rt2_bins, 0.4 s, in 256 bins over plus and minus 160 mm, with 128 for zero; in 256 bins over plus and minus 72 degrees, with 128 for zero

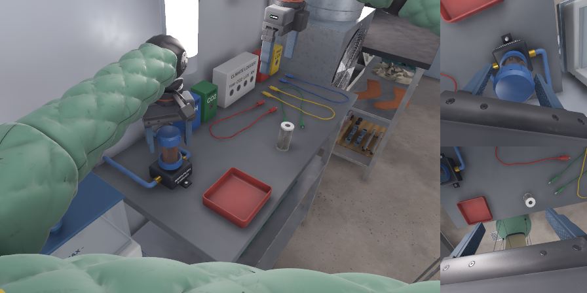R 625 -144 279, 0 0 -100, 0 -100 0, 110. L 755 89 107, -1 1 -100, 53 85 0, 75. Base. Camera 355 485 562, 42 -65 -64, -81 -58 6

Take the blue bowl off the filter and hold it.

0 128 128 128 128 128 128 0 128 128 128 128 128 127 152 128 128 128
